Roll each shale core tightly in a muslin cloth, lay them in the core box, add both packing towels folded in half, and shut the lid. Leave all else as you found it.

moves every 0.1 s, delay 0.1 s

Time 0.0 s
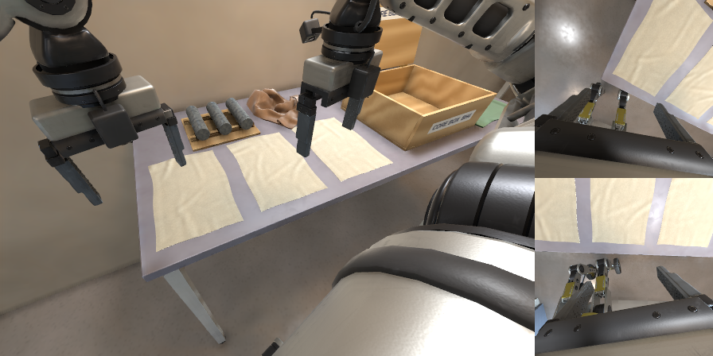C544 R525556329500600500576500565110e592526321 L454560308500600500576500565110e410514251 E460544

hold
B500500498
B500500493
B500500485
B500500477
R501500500 B500500469
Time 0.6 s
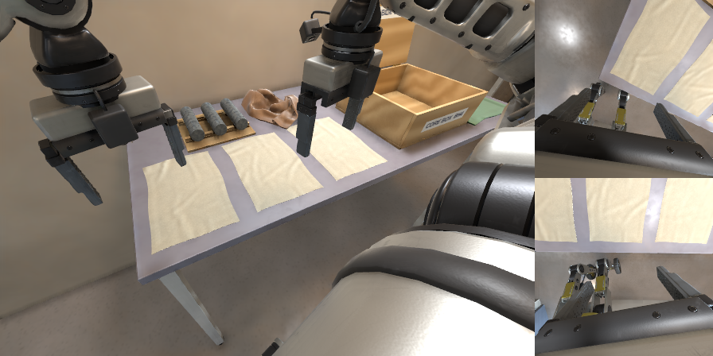C544 R525556329500600500576500565110e593526321 L454560308500600500576500565110e410514251 E460544

B500500462
L501500500 B500500456
B500500449
B500500443
B500500438
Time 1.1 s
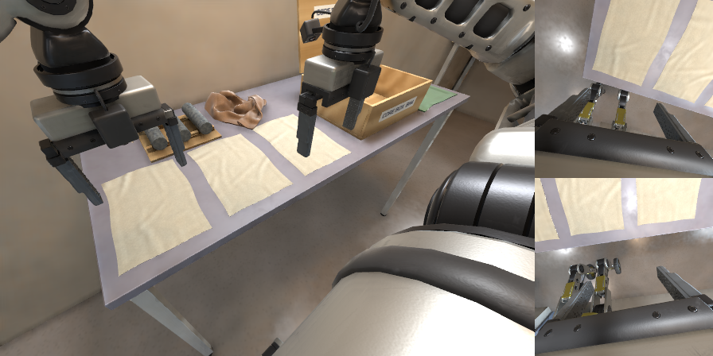C544 R525556329500600500576500565110e593526321 L454560308500600500576500565110e410514251 E460544

R501500500 B500500433
L500500501 B500500428
B500500425
L501500500 B500500422
B500500419
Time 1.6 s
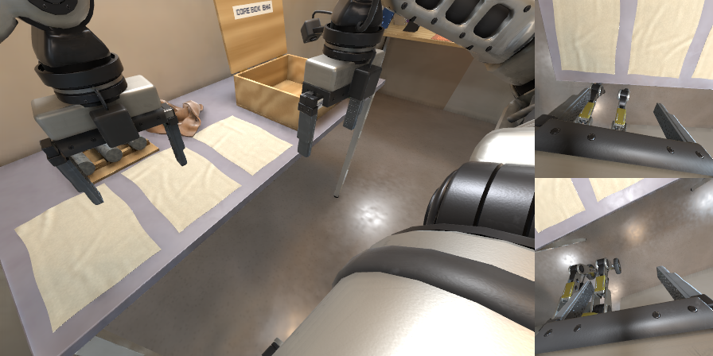C544 R526556329500600500576500565110e593526320 L454560308500600500576500565110e410514251 E460544

B500500417
B500500416
B500500416
B500500417
B500500418
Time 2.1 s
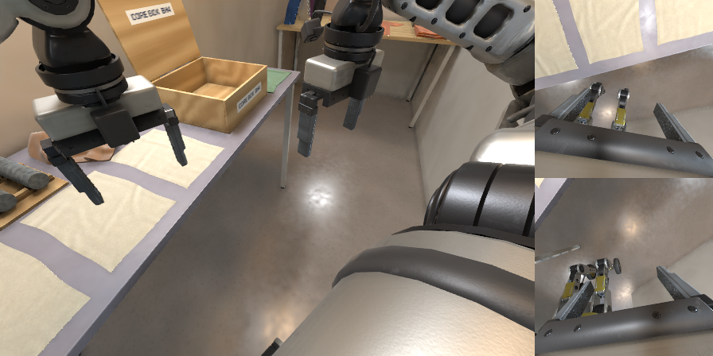C544 R526556329500600500576500565110e590526323 L454560308500600500576500565110e410514248 E460544

B500500419
B500500421
B500500425
B500500429
B500500433
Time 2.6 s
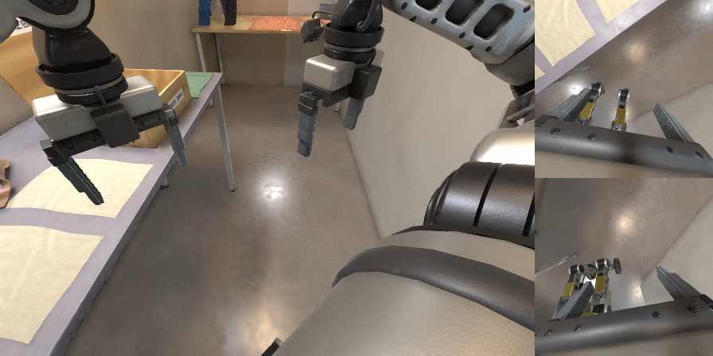C544 R526556329500600500576500565110e593526320 L454560308500600500576500565110e410514251 E459544

B500500438
B500500444
L499500500 B500500450
B500500456
R499500500 B500500463
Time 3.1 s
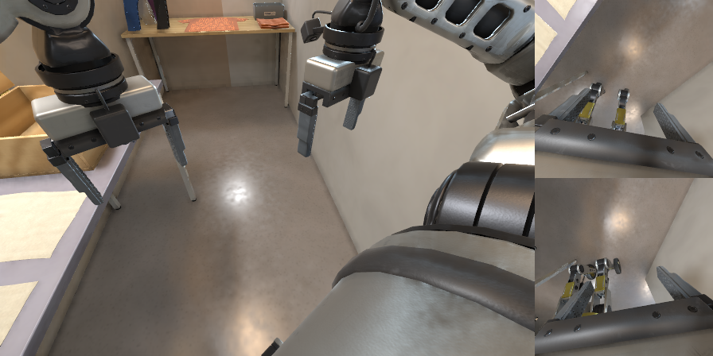C544 R526556329500600500576500565110e591526322 L454560308500600500576500565110e410514250 E459544

B500500470
B500500478
B500500486
R499500500 L499500499 B500500493
B504500498
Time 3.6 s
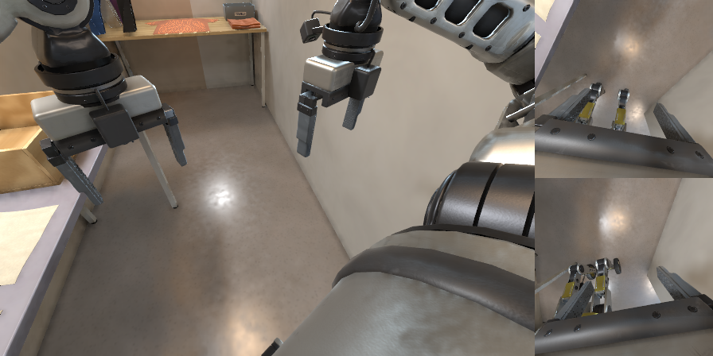C544 R525556329500600500576500565110e592526321 L454560308500600500576500565110e410514251 E459544

B514500500
B527500501
B540500501
B550500501
B557500501
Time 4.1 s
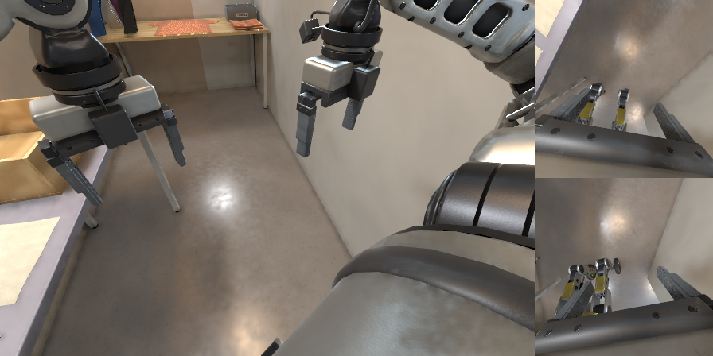C544 R525556329500600500576500565110e592526321 L454559308500600500576500565110e410514251 E459544

B562500501
B564500501
B563500501
B559500501
B553500501
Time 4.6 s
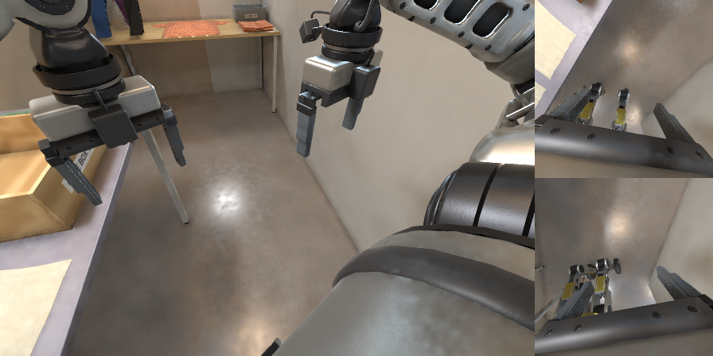C544 R525556329500600500576500565110e595526318 L454560308500600500576500565110e412514249 E460544

B545500501
B534500501
B522500501
B509500500
B501500504
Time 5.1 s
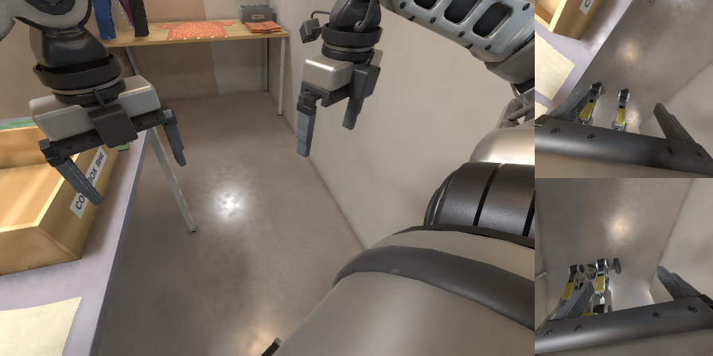C544 R525556329500600500576500565110e593526320 L454560308500600500576500565110e411514251 E460545

B499500511
B500500521
B501500530
R499500500 L499500500 B501500539
B500500547
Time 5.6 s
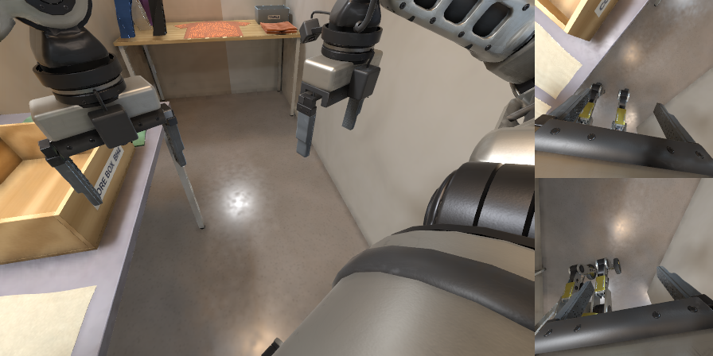C544 R525556329500600500576500565110e592526321 L454560308500600500576500565110e410514251 E459544

R499500500 B500500554
B500500561
B500500567
L499500499 B500500572
B500500576
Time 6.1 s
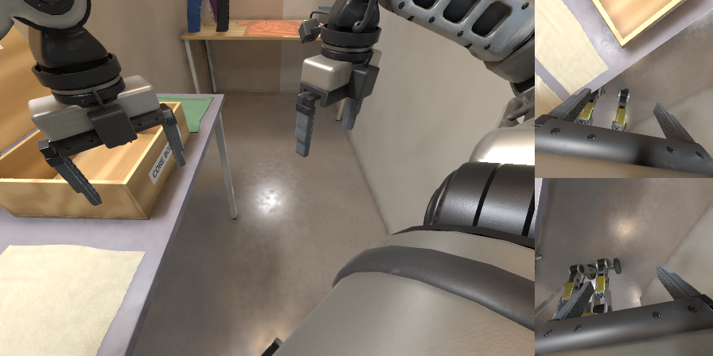C544 R525556329500600500576500565110e592525321 L454560308500600500576500565110e410514251 E459544

B500500579
R499500500 B500500581
B500500582
B500500582
B500500580
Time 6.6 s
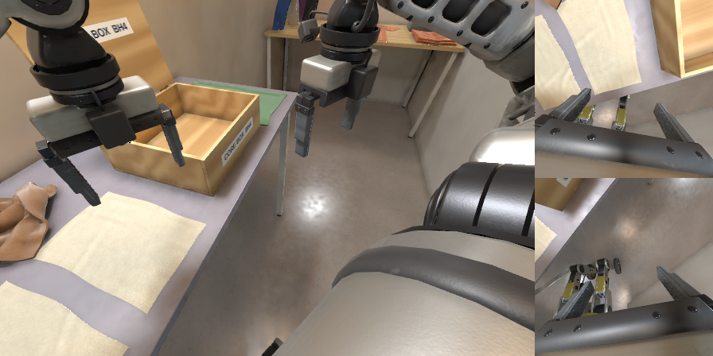C544 R525556329500600500576500565110e592525321 L453560308500600500576500565110e410514251 E460544

B500500578
B500500575
B500500572
B500500567
R501500500 B500500560
